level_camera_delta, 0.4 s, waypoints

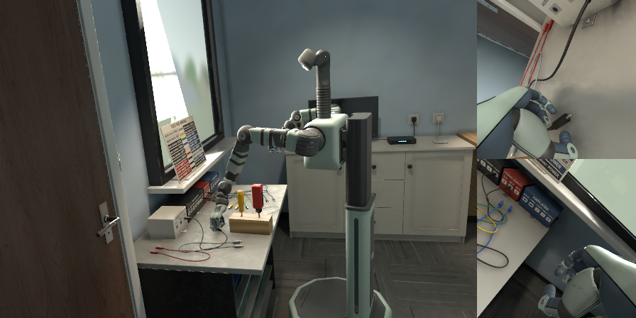R 187 546 2167, -5 99 -16, -95 0 32, 9, tips 15 24 90, 14 55 92, 5 37 62, -8 34 56. L -155 735 1529, 14 99 -9, 55 0 84, 19, tips 14 -17 90, 14 -61 92, 5 -36 62, -8 -34 55. Base. Camera 739, -2 25 97, 100 8 0

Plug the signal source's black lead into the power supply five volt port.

R500500500500500500500t500500500i500500500m500500500r500500500 L500502500500500500494t501495500i501505500m500500500r500500500 B500500500
